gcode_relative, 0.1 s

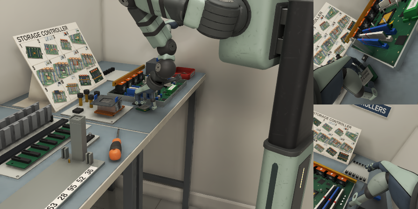R 612 -183 182, -5 50 -87, 97 21 7, 81, tips 13 -11 103, 20 89 104, 5 90 105, -8 34 55. L 394 147 -4, 0 0 -100, -100 -8 0, 25, tips 13 -14 91, 13 -66 91, 5 -37 58, -8 -34 52. Base. Camera -434 1052 481, 61 -71 -36, -75 -66 2

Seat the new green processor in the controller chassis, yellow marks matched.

T2 G91 G1 X0.4 Y0.0 Z1.8 A0.0 B0.0 C0.0 S10.3
